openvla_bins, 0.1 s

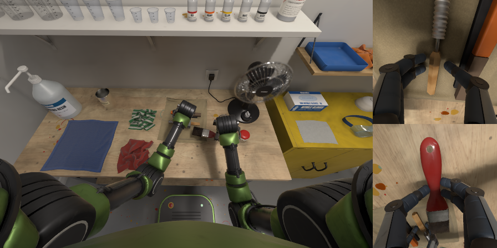R 179 63 797, 0 53 85, -25 82 -51, 17, tips 0 -17 145, 12 17 147, -12 17 146. L 8 -9 898, 0 53 85, 7 -85 53, 32, tips 0 25 146, 12 -24 146, -12 -24 146. Base. Head 0 58. Camera 1677, 0 -53 -85

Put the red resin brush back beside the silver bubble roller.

128 128 128 128 128 128 5 128 128 128 128 128 128 128 128 128 128 128 128 128 128 128 46 128 126 128 128 130 128 128 130 128 128 128 128 128 128
